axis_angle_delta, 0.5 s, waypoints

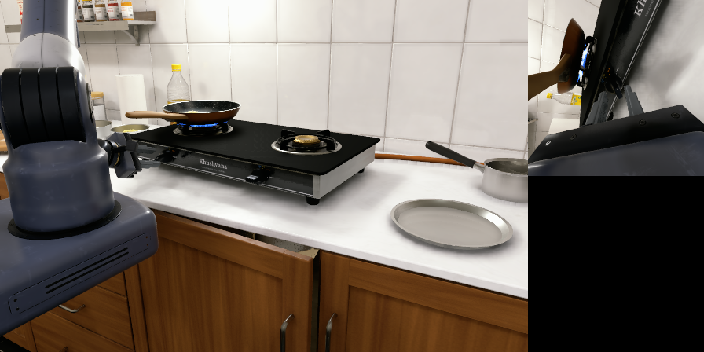R 461 286 926, 95 2 -30, -22 -62 -75, 32. Base. Camera -238 -603 1242, 76 56 -33, 58 -81 -1

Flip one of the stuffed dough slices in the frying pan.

position: -1.8 0.0 0.5; rotation: 0.46 -0.75 0.48 0.2
base: 0.0 0.1 0.0
